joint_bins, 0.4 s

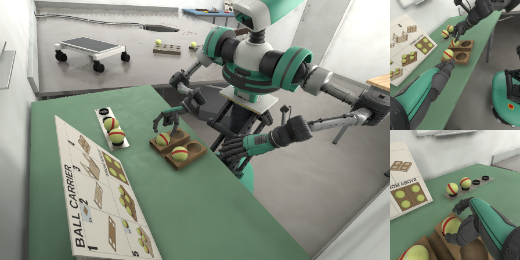R joints 42 27 -59 117 -10 -98 132, 529 -68 71, 60 32 -73, 48 -88 0, 58, tips 15 12 124, 23 83 125, 6 86 125, -10 43 56, -22 41 52. L joints 28 86 -26 116 114 -63 -26, 394 271 113, -26 -14 -96, -62 78 6, 29, tips 55 -104 74, 27 -144 96, 4 -153 102, -18 -145 98, -39 -123 85. Torso joints 229. Base. Camera 954 477 613, -60 -52 -60, -71 70 10

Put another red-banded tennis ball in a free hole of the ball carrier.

133 157 157 157 159 123 112 255 128 115 127 128 143 127 128 141 128 128 127 135 129 127 132 128 127 128 128 128 128 128 78 128 128 128 128 128 128 128 128 128 128 128 128 128 128 128 128 128 128 128
